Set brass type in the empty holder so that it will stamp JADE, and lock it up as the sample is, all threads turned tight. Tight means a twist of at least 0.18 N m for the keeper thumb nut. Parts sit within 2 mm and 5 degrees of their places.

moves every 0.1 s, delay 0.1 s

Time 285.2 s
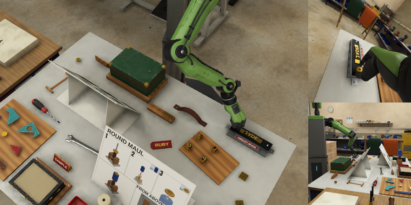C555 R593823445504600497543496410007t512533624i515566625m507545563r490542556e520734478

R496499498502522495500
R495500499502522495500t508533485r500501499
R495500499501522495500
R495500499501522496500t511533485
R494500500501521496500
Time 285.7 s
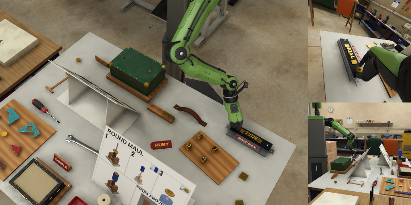C555 R593823444513599498510497401007t510533624i516565625m507545563r490543555e521739482

R494500500500517497500
R494500500500512499500
R495500500500506500500t513533485
hold
hold
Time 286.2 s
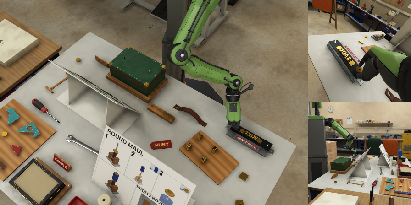C555 R593823444518598495485498401007t509533624i516565625m507545563r490543555e522743484

Rt514533485i504471488
hold
hold
R496500500t514534484i502471487
hold
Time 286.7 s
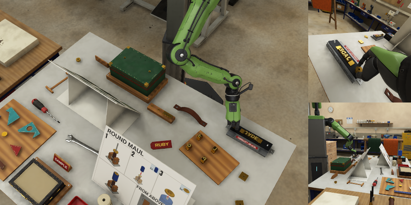C555 R593823444517598495485498401007t512533624i519565625m507545563r490543555e522743484

R497500499500504500500
R497500499500510498500
R497500499500516497500
R497500499500521497500t515534484i503472488
R497500500500521497500
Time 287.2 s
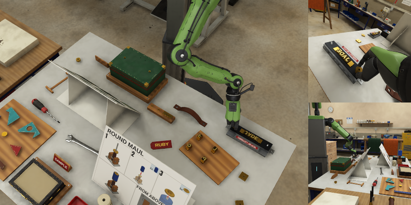C555 R593823444520598493473498404008t511532624i517564625m507545563r490543555e524746486

R495501500500519498500
R494501502500513499500t497524488i503472486
R496499505500506500500t492509496
Ri503476488
Rt493508496
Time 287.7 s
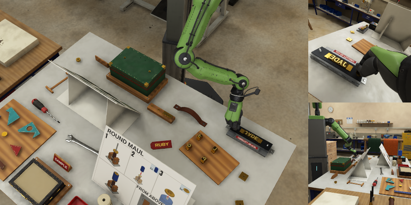C555 R593823442521597487449500414000t526557615i517557623m507545563r490543555e528751488

Rt494509496i505475488
Rt494509495
Rt494510495i505474487
Rt493506497i504478490m500501498r500501499
R499498502500500500500t492498501i502485494m500501497r500501498
Rt491490504i500494499
